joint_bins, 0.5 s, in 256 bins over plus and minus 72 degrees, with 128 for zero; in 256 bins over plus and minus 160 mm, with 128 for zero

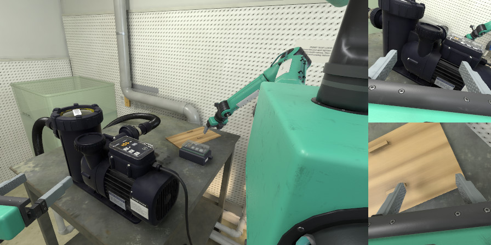R joints 37 115 -82 109 -126 28 78, 309 -764 50, 33 -39 -86, -76 -65 0, 88. L joints 27 19 -13 107 -84 69 -41, 579 65 241, 14 -99 -7, -98 -15 10, 110. Torso joints 720. Base. Camera 197 288 534, 25 -89 -39, -96 -29 5

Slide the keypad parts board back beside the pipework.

128 127 127 127 127 128 129 204 128 128 128 128 128 128 128 255 128 128 128 128
